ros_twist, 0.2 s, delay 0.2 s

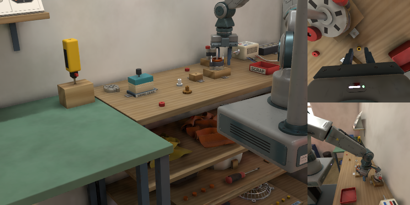R 562 -126 833, 0 0 -100, -54 -84 0, 34. Camera -677 889 1252, 83 -44 -35, -48 -87 -4

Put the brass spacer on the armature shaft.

twist: {linear: {x: -0.001, y: 0.000, z: -0.015}, angular: {x: 0.00, y: 0.00, z: 0.00}}
gripper: {position: 0.034}
